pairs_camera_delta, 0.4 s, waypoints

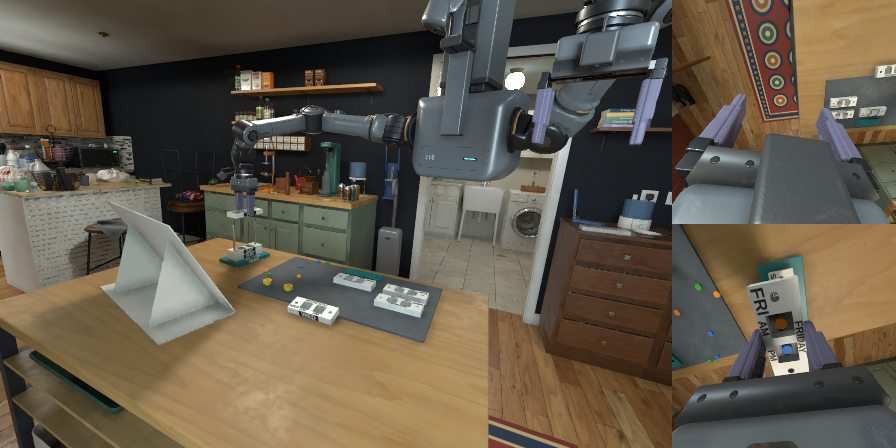R -347 -54 1164, -5 97 23, -84 -17 52, 50. L 337 -121 415, -5 97 23, -73 -19 66, 94. Base. Camera 432, 5 -97 -23

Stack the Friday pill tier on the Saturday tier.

R: position x=-6 y=+3 z=+3 grip=-10 | L: position x=+0 y=+0 z=+0 | base forward=+0 left=+0 turn_left=+0.0
